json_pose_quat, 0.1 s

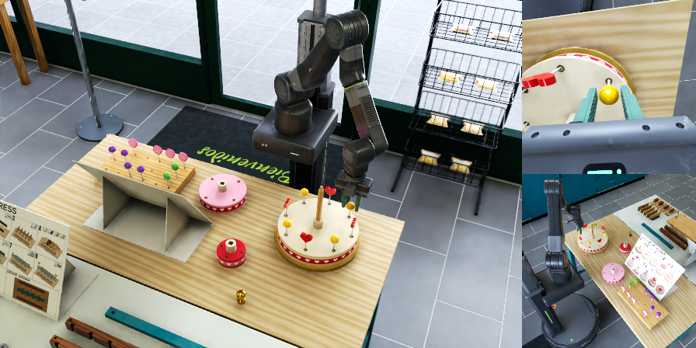R 385 349 119, 0 0 -100, 1 100 0, 35. Base. Camera 1646 633 1346, -68 -33 -65, -43 90 -1
{"arm": {"position": [0.385, 0.349, 0.119], "rotation": [0.001, -0.004, -1.000, -0.001], "gripper": 0.035}, "base": [0.000, 0.000, 0.000]}

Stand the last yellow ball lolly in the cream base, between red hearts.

{"arm": {"position": [0.386, 0.349, 0.119], "gripper": 0.040}}
